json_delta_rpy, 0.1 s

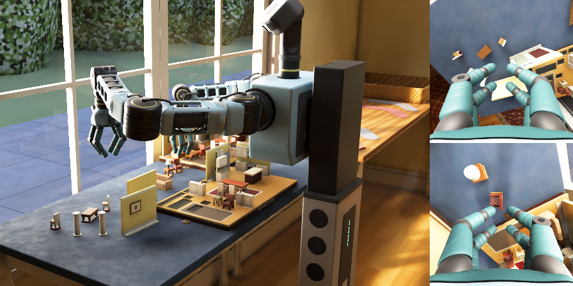R 564 -166 67, 0 0 -100, 86 -50 0, 17, tips 19 -17 131, 19 16 131, -19 16 131, -19 -17 131. L 487 318 195, 0 -1 -100, -40 -92 1, 16, tips 19 16 131, 19 -16 131, -19 -16 131, -19 16 131. Base. Camera -652 1514 671, 52 -81 -27, -84 -54 1

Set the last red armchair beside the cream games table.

{"right": {"position": {"x": 0.0, "y": 0.3, "z": 0.1}}, "left": {"position": {"x": 2.2, "y": 12.1, "z": 1.4}, "rotation": {"roll": -0.1, "pitch": 0.0, "yaw": -3.2}}}
